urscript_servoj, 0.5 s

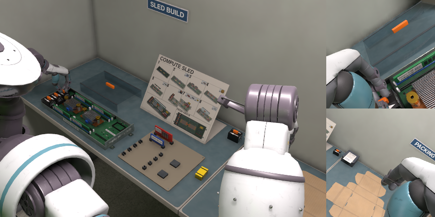R joints 4 81 60 119 90 -103 21, 428 -546 530, 0 0 -100, 100 0 0, 119, tips 21 -14 152, 30 130 154, 6 130 155. L joints 110 86 -118 90 88 -29 5, 623 666 62, 0 -2 -100, -100 2 0, 5, tips 21 -44 153, 34 -69 155, 9 -69 154. Torso joints 528. Base. Camera -206 -756 1133, 60 52 -60, 67 -75 2
servoj([0.0722, 1.4067, 1.0558, 2.0770, 1.5719, -1.8026, 0.3702]) # right
rq_move(0) # right
set_thumb([0.021, -0.014, 0.152]) # right
set_index([0.030, 0.130, 0.154]) # right
set_middle([0.006, 0.130, 0.155]) # right
servoj([1.9156, 1.5004, -2.0599, 1.5730, 1.5391, -0.5065, 0.0864]) # left
rq_move(244) # left
set_thumb([0.021, -0.044, 0.153]) # left
set_index([0.034, -0.069, 0.155]) # left
set_middle([0.009, -0.069, 0.154]) # left
set_torso([0.528])
set_base([0.000, 0.000, 0.0000])

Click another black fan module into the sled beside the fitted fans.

servoj([0.0713, 1.4065, 1.0543, 2.0773, 1.5713, -1.8019, 0.3704]) # right
servoj([1.9088, 1.5007, -2.0575, 1.5754, 1.5303, -0.5020, 0.0930]) # left
rq_move(255) # left
set_thumb([0.021, -0.047, 0.152]) # left
set_index([0.034, -0.068, 0.154]) # left
set_middle([0.009, -0.067, 0.153]) # left
set_base([0.000, 0.000, 0.0003])
